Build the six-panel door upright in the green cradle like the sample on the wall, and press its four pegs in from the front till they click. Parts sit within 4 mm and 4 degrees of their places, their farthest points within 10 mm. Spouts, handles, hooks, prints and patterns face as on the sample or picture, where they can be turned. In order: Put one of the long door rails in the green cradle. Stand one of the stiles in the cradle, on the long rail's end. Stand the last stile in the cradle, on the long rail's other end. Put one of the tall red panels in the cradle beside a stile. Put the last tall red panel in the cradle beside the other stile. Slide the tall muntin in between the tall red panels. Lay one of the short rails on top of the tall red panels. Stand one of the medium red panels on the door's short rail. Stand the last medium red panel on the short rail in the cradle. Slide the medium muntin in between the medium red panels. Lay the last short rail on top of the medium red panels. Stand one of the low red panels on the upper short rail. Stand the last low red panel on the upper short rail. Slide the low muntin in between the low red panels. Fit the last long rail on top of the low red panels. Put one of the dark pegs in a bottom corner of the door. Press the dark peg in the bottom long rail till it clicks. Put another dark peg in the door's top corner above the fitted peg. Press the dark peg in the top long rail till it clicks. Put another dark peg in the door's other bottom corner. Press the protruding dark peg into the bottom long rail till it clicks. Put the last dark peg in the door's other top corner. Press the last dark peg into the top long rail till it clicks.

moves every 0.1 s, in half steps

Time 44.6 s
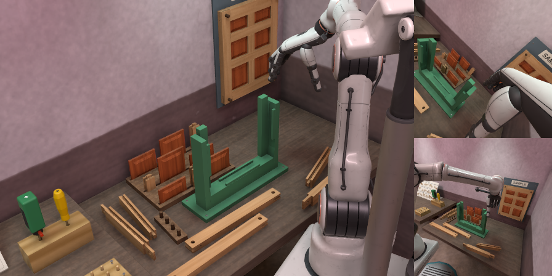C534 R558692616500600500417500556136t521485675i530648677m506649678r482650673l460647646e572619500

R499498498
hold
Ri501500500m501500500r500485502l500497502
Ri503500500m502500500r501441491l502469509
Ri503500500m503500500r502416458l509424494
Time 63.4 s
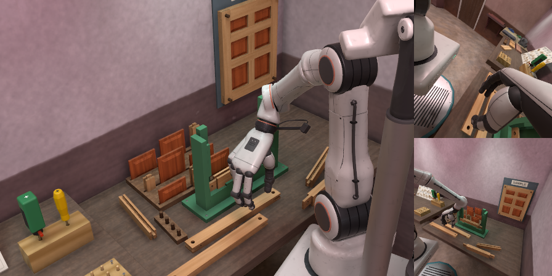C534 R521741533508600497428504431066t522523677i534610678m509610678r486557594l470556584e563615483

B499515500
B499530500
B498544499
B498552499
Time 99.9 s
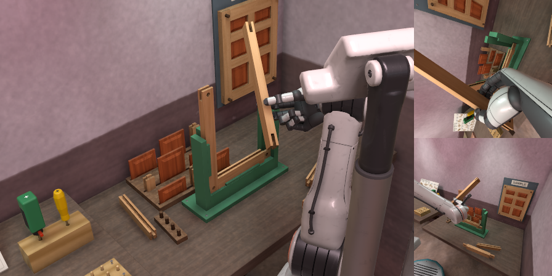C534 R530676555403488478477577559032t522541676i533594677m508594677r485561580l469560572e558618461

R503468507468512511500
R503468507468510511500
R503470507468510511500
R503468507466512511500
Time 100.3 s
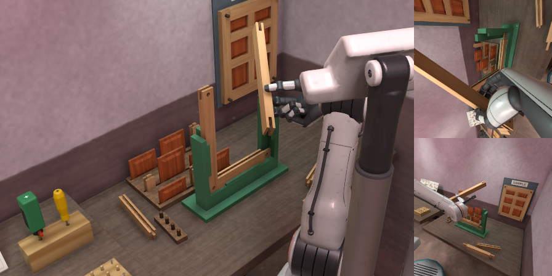C534 R531669557403476492475588539032t522541676i533594677m508594677r485561580l469560572e558617459

R501468508468510511500
R502468510467510509500
R502472510467510509500
R501472508467510509500
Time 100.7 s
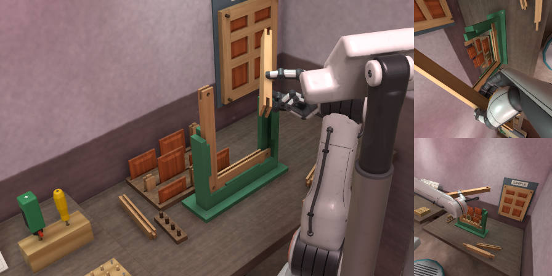C534 R531663561405469508471594517032t522541676i533594677m508594677r485561580l469560572e557617458

R499470509468510511500
R500470511467510509500
R500472511467510509500
R501470513467510509500
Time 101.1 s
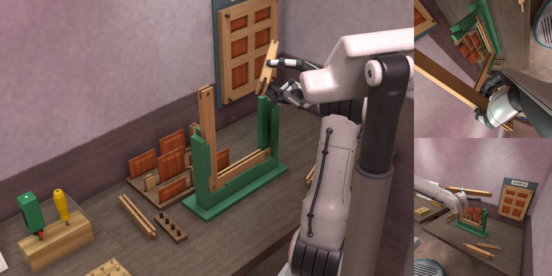C534 R532656564409467525465593494032t522541676i533594677m508594677r485561580l469560572e556616456

R501472513468510511500
R501472513466510511500
R501474513468510511500
R499472513467510509500
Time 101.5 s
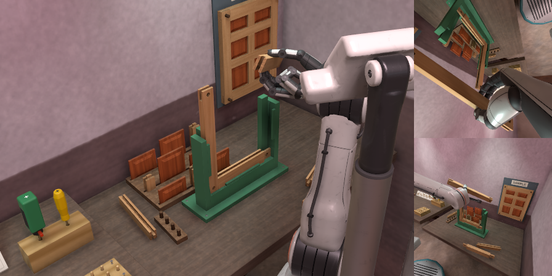C534 R533651568413469539457587475032t522541676i533594677m508594677r485561580l469560572e556616456

R500474515467510509500
R500476515468510511500t501535487m500485495
R500478515468508511500
R500476517466508511500
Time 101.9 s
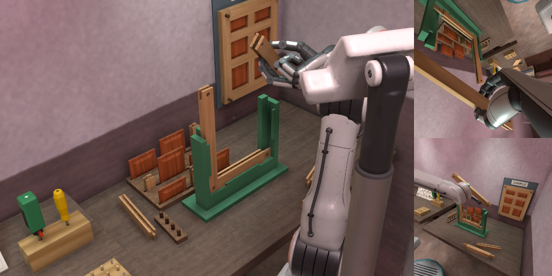C534 R533646573419476554448572455032t522541675i534594677m509594677r485561580l469560572e556617457

R501476519466510511500
R501480519468510511500
R499480520468508511500
R501482523466508511500
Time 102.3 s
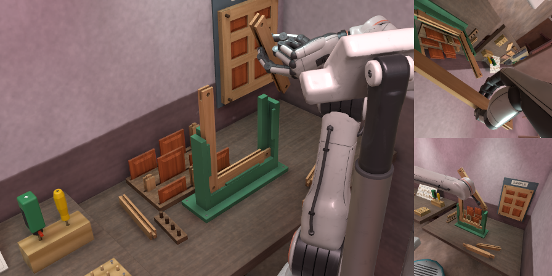C534 R534642578425486565440554441032t522541675i534594677m509594678r485561580l469560572e557617460

R499484526466510513500
R500488528468510512500
R500490528468508512500
R500492522476506509500
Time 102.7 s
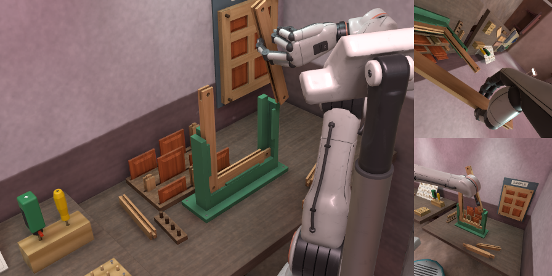C534 R534641585430497571432534434032t521541675i534594677m509595678r485561580l469560572e559619465

R497496510489504504500
hold
hold
R501498497503500501500
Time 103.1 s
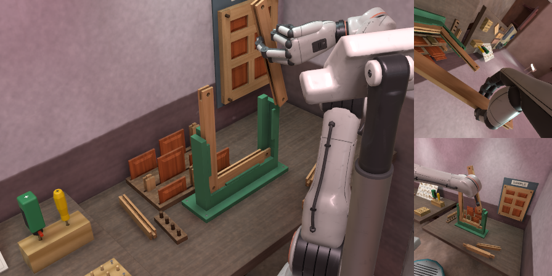C534 R534641586431499572431529434032t521541675i534594677m509595678r485561580l469560572e559620466

Rm499483494
hold
R498498507493502503500
R498498522480506508500
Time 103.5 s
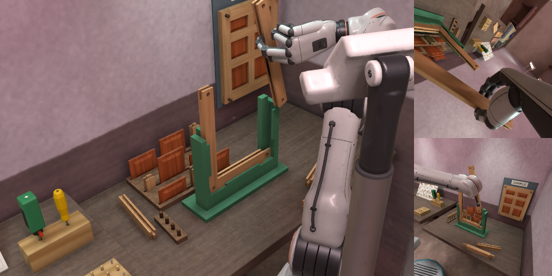C534 R534641588432501573429524434032t521541675i534594677m509594678r485561580l469560572e560620467

R499500535470508512500
R500502539468508512500
R500504534474506510500
R501502523483504507500
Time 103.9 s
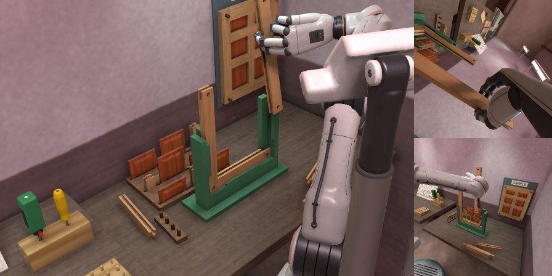C534 R535642596434512575425504434032t521541675i534594677m509594678r485561580l469560572e562624474

R501500513491504506500
hold
R500498500
R499498498500502500500
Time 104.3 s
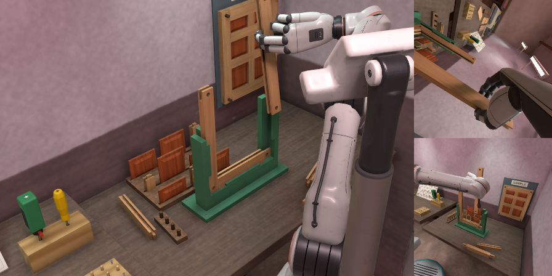C534 R535643598435512575424501435032t521541675i534594677m509594678r485561580l469560572e562624476

R499498498
Rt503534488
hold
R498498501503498501500
R498500505507498506500
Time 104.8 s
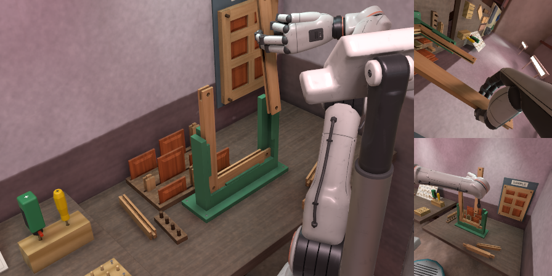C534 R535643598435512575424501435032t521541675i534594677m509594678r485561580l469560572e562625476

R500504511509498512500
R500506515512498515500
R497504525511498513500
R496504538507498508500
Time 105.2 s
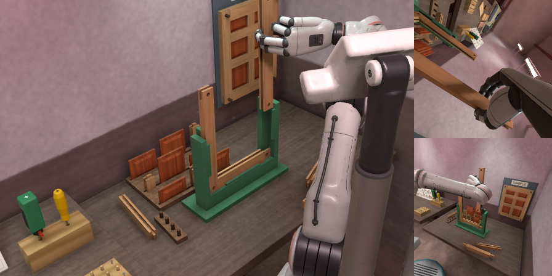C534 R535643602433500575425499434032t521541675i534594677m509594678r485561580l469560572e564628481

R499504541
R503506529
R507506517
R508510510
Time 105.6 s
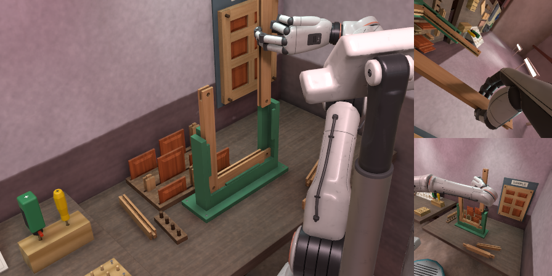C534 R535645609433499574426499433032t521541675i534594677m509594678r485561580l469560572e566633488

R507518506
R504520500
R501522497
R499522498t504535487m499483493
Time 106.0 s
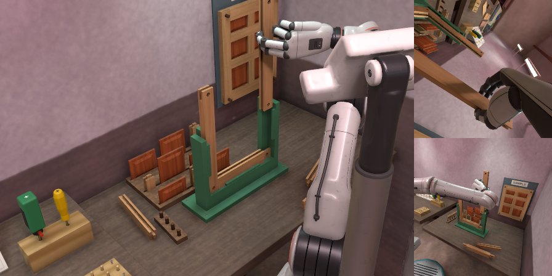C534 R536650610433498574426499433032t521541675i534594677m509594678r485561580l469560572e567634489

R499520498
R499518498
R499512498
hold
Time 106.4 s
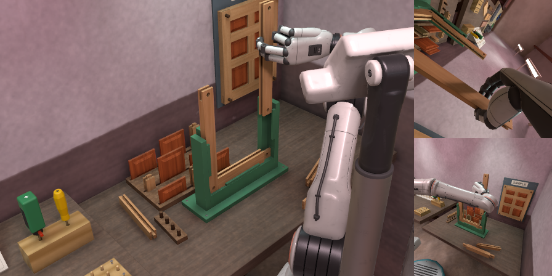C534 R536654611433498574426499433032t522541675i534594677m509594678r485561580l469560572e567634489

hold
hold
hold
R501516497
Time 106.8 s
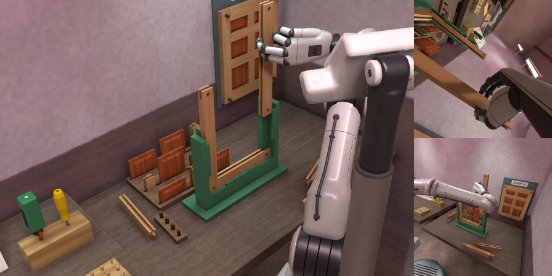C534 R536654611433499574426499433032t522541675i534594677m509594678r485561580l469560572e567634490

R501536497
R502556499
R499568498
R499576498
